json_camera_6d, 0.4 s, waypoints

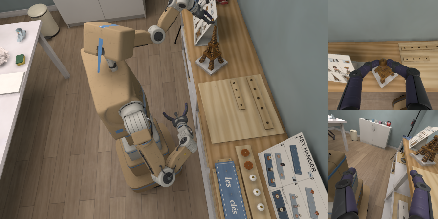R 68 -1 1457, -20 -61 76, 91 -40 -8, 126, tips 0 -74 146, 0 74 147. L 288 -536 1438, 77 26 58, 10 85 -52, 13, tips 0 15 145, 0 -14 145. Base. Camera 1381, -9 -50 -86
{"right": {"position": [0.068, -0.001, 1.457], "rotation": [-0.359, -0.680, -0.639, 0.912, -0.402, -0.084], "gripper": 0.126, "thumb": [0.000, -0.074, 0.146], "index": [0.000, 0.074, 0.147]}, "left": {"position": [0.288, -0.536, 1.438], "rotation": [0.625, -0.460, -0.631, 0.105, 0.850, -0.516], "gripper": 0.013, "thumb": [0.000, 0.015, 0.145], "index": [0.000, -0.014, 0.145]}, "base": [0.000, 0.000, 0.000]}

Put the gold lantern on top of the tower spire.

{"right": {"position": [0.068, -0.001, 1.457], "rotation": [-0.358, -0.680, -0.640, 0.912, -0.402, -0.083], "gripper": 0.126, "thumb": [0.000, -0.074, 0.146], "index": [0.000, 0.074, 0.147]}, "left": {"position": [0.310, -0.529, 1.457], "rotation": [0.620, -0.463, -0.633, 0.105, 0.849, -0.518], "gripper": 0.000, "thumb": [0.000, -0.008, 0.132], "index": [0.000, 0.020, 0.125]}, "base": [0.000, 0.000, 0.000]}
